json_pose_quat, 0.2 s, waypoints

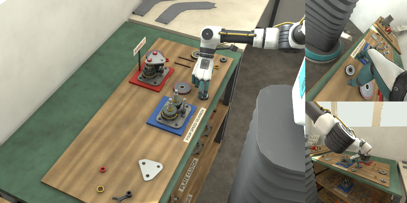R 309 -407 59, -1 0 -100, 6 100 0, 78, tips 15 1 125, 23 92 126, 6 95 125, -10 40 66, -22 39 60. Camera 292 715 1074, 15 -69 -70, -98 -21 1
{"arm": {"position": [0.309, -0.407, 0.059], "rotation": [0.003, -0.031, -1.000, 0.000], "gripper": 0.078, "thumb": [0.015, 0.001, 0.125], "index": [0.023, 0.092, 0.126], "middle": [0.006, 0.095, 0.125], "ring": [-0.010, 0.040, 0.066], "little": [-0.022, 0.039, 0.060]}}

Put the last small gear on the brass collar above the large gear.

{"arm": {"position": [0.310, -0.407, 0.052], "rotation": [-0.002, -0.031, -1.000, 0.002], "gripper": 0.060, "thumb": [0.015, 0.011, 0.125], "index": [0.023, 0.082, 0.126], "middle": [0.006, 0.083, 0.125], "little": [-0.021, 0.039, 0.059]}}
